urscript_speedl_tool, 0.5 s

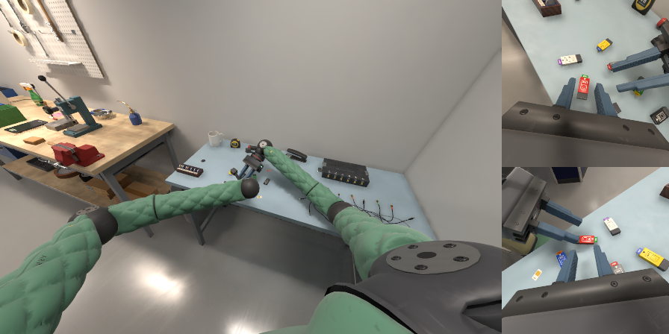R -43 628 682, -59 60 -54, -68 0 73, 31. L -82 635 623, -36 64 68, 88 0 47, 36. Camera 682, 0 63 78, 100 0 0

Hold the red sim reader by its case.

speedl(in_tool([0.003, -0.001, -0.001, 0.00, 0.00, 0.00]), a=5) # right
rq_move(182) # right
speedl(in_tool([0.001, -0.001, -0.002, 0.00, 0.00, 0.00]), a=5) # left
rq_move(171) # left
